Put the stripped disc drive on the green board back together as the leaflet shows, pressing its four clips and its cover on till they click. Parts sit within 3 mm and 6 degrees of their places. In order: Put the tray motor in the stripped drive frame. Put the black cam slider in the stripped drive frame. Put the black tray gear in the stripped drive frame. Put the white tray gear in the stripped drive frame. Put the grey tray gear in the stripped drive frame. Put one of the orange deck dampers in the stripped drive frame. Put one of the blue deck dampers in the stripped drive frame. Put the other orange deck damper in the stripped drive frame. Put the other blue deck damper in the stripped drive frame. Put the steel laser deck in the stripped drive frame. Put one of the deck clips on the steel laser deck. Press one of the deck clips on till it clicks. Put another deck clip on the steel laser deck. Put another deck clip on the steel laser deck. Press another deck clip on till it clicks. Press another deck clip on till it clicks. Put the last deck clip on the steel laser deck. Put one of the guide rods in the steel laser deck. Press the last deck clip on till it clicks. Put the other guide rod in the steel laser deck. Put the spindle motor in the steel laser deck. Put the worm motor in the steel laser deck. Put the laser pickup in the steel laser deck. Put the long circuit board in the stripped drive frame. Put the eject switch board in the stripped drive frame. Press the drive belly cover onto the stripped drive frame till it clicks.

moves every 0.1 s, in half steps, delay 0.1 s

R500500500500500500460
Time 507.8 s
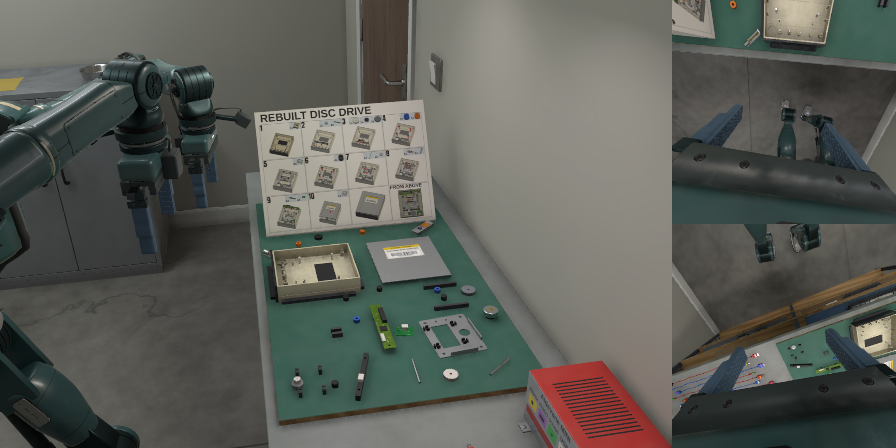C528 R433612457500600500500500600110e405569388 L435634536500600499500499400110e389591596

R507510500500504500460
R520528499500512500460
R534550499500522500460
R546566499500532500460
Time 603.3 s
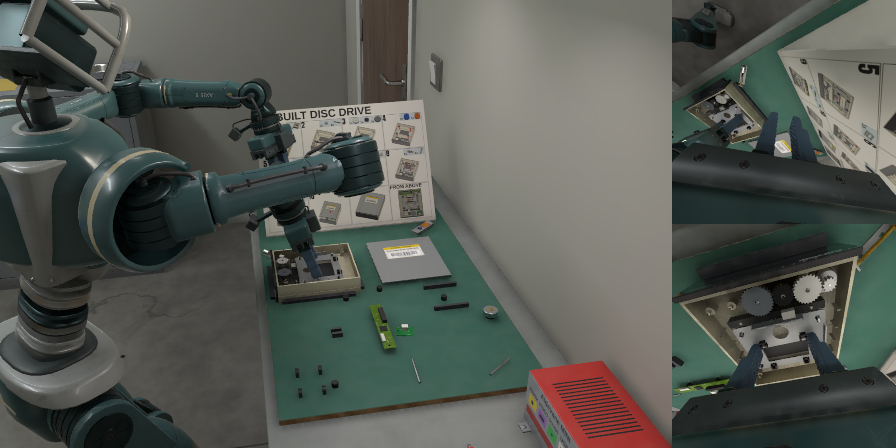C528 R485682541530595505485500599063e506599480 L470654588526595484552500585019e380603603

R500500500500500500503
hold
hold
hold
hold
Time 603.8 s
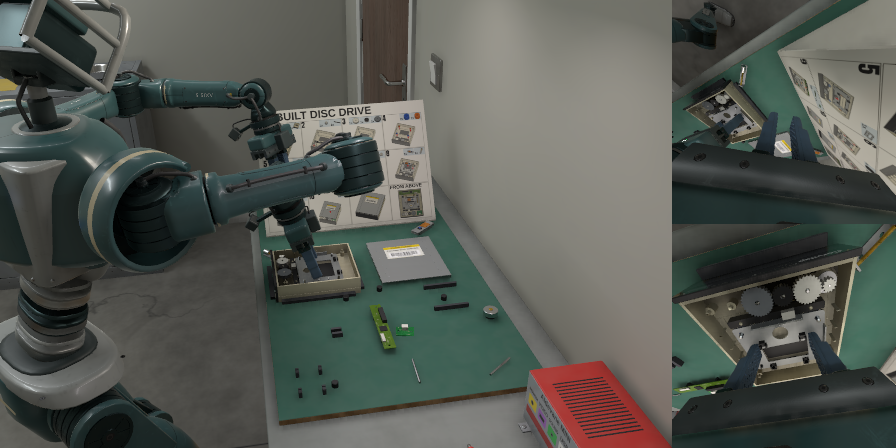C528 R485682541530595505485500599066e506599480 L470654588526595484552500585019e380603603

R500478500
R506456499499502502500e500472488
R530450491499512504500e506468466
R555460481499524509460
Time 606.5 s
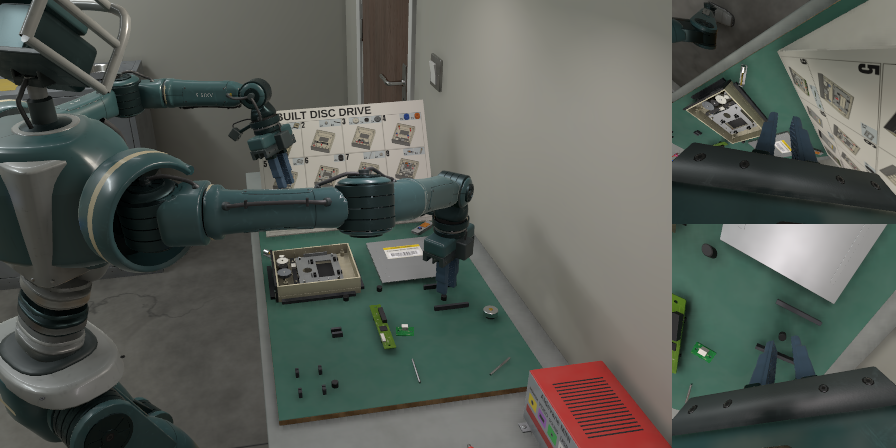C528 R551682518499600501566499575022e509606459 L470654588526595484552500585019e380603603

R497532498500498500500
R500526500
R500514500
hold
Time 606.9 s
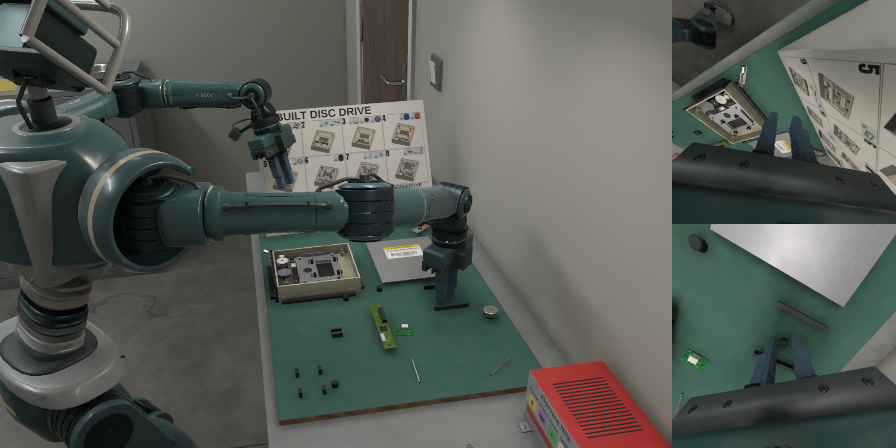C528 R551688518499600501566499575022e509608460 L470654588526595484552500585019e380603603

hold
R500500500
R500500500500500500485
hold
hold
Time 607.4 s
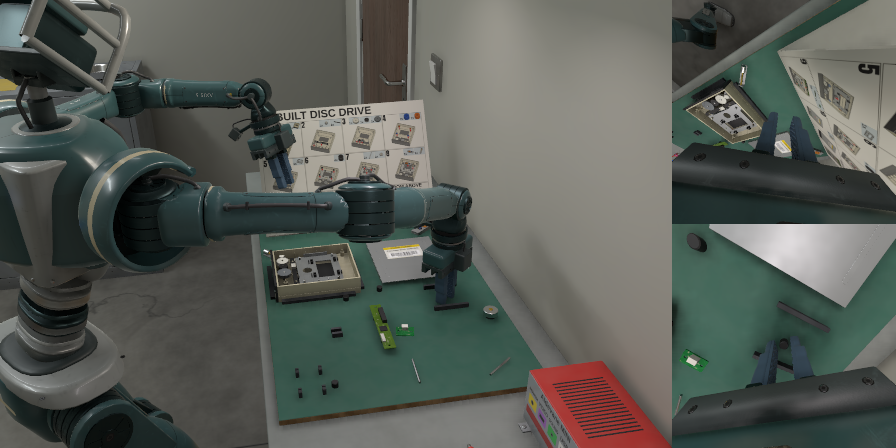C528 R551688518499600501566499575015e509608460 L470654588526595484552500585019e380603603

hold
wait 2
R502488501
R498474503
R479460510500504500500
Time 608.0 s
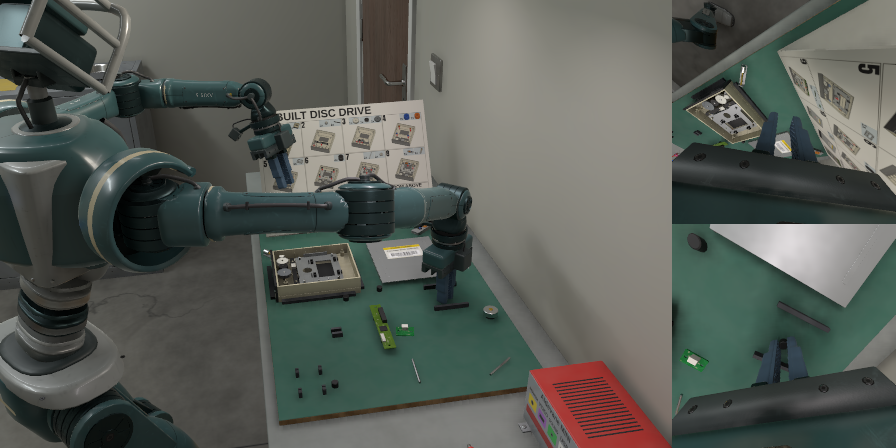C528 R551687518499600501566499575011e509608460 L470654588526595484552500585019e380603603

R454458520500508500500
R429466532500508500504
R414476540499508502500
R408484542499510502500e499478509
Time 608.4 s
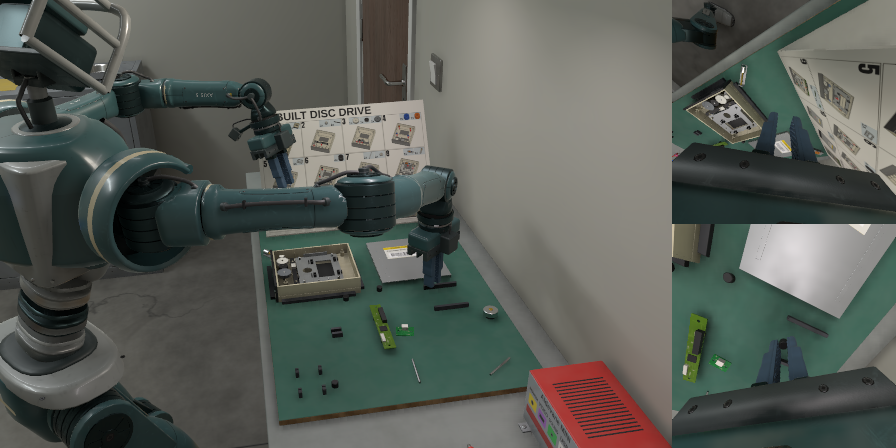C528 R542680522500600501569499573011e509604457 L470654588526595484552500585019e380603603

R406486546500510500500
R404486545500510500500
R404486545500510500500
R407488544499510502500
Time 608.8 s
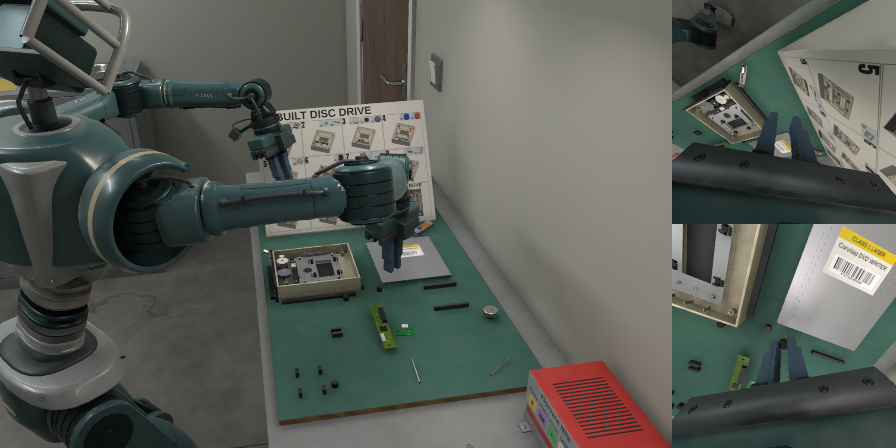C528 R525677530500600501573499568011e509600460 L470655588526595484552500585019e380603603

R406486546501510503500
R406486546502510501500
R405488543500510500500e493484548
R408490542500510500500e489482557
